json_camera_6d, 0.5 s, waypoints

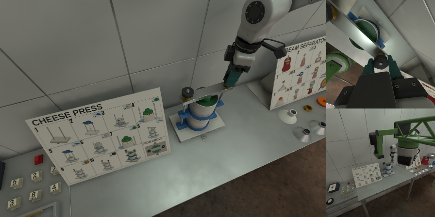R 235 -107 545, 0 56 83, 23 -81 54, 41. Base. Camera 668, 0 -56 -83
{"arm": {"position": [0.235, -0.107, 0.545], "rotation": [-0.973, -0.190, 0.132, 0.231, -0.809, 0.541], "gripper": 0.041}, "base": [0.000, 0.000, 0.000]}

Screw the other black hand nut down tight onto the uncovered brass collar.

{"arm": {"position": [0.234, -0.105, 0.545], "rotation": [-0.984, 0.146, -0.099, -0.176, -0.818, 0.548], "gripper": 0.056}, "base": [0.000, 0.000, 0.000]}
